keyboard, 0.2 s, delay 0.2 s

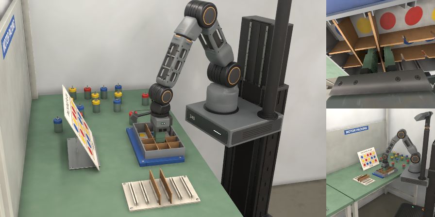R 7 725 1385, 0 100 0, -25 0 97, 18. Base. Camera 770, 1 40 92, 100 -3 0

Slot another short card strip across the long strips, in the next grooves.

> d2 r16 s21 q8
